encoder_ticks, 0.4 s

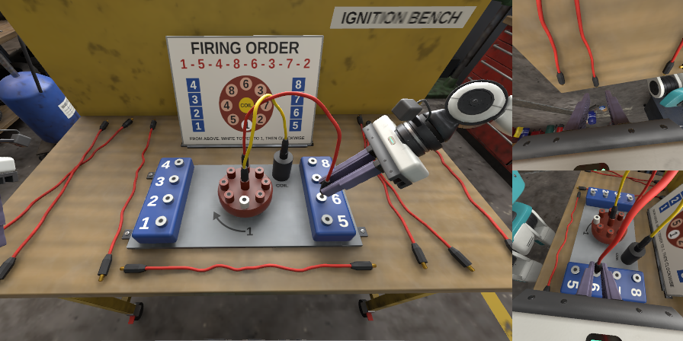R joints 96 65 -105 111 122 -56 -58, 418 -158 110, -1 63 -78, 100 1 0, 16. L joints 109 66 -131 74 105 -110 0, 304 533 83, -64 2 -76, -3 -100 0, 38. Torso joints 373. Base. Head 0 50. Camera 147 0 487, 64 0 -77, 0 -100 0
3146,2793,859,3308,3438,1409,1389,16,3287,2800,556,2887,3240,798,2051,38,373,0,0,2048,2048,2618

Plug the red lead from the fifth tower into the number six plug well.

3134,2797,859,3302,3442,1414,1372,0,3287,2800,556,2887,3240,798,2051,38,373,0,0,2048,2047,2617
